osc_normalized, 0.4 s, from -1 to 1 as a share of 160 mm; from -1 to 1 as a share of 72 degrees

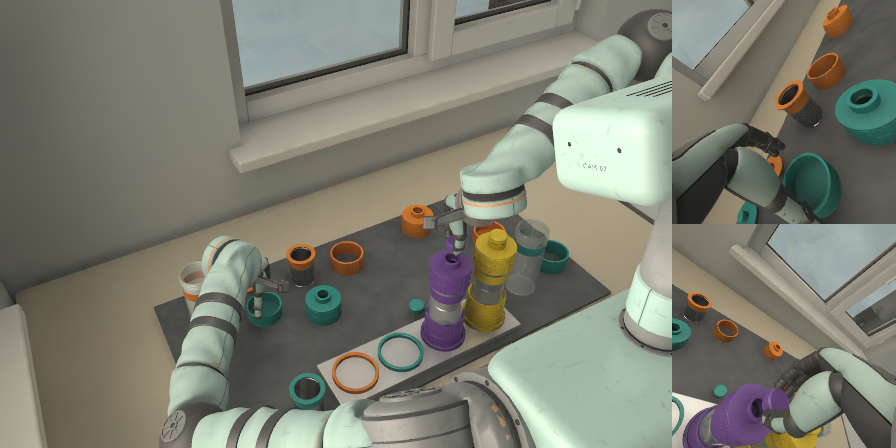R 371 -38 247, 0 -1 -100, 91 -41 0, 24, tips 13 21 105, 17 57 105, 3 58 105. L 577 225 63, 0 -1 -100, -87 49 0, 81, tips 13 8 104, 17 -87 105, 4 -87 106. Base. Camera -180 427 886, 69 -33 -65, -45 -89 -3

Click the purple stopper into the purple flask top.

[0.005, 0.018, -0.071, 0.000, 0.000, 0.000, 0.78, 0.000, 0.000, 0.000, 0.000, 0.000, 0.000, 0.000, 0.000, 0.000, 0.000, 0.000, 0.000, 0.000, 0.000, 0.000, -1.00, 0.000, 0.000, 0.000, 0.000, 0.000, 0.000, 0.000, 0.000, 0.000, 0.000, 0.000, 0.000]
